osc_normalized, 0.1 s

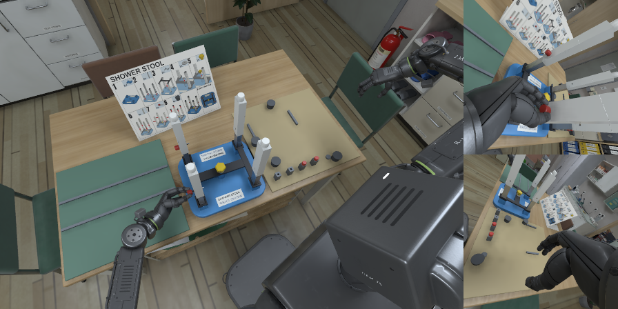R 314 -586 1042, 0 0 -100, 74 67 -1, 52, tips 12 7 104, 20 72 106, 5 72 105, -9 34 56, -18 32 50. L 461 126 936, -31 -95 2, -82 28 50, 11, tips 12 -25 104, 20 -49 106, 5 -50 105, -9 -36 47, -18 -35 43. Base. Camera 182 183 1683, 35 -31 -88, -63 -77 2

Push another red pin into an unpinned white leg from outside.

[0.000, 0.000, 0.000, 0.000, 0.000, 0.000, -0.28, 0.000, 0.000, 0.000, 0.000, 0.000, 0.000, 0.000, 0.000, 0.000, 0.000, 0.000, 0.000, 0.000, 0.000, 0.000, -0.001, -0.008, -0.005, 0.000, 0.000, 0.000, 1.00, 0.000, 0.000, 0.000, 0.000, 0.000, 0.000, 0.000, 0.000, 0.000, 0.000, 0.000, 0.000, 0.000, 0.000, 0.000, 0.000, 0.000, 0.000]
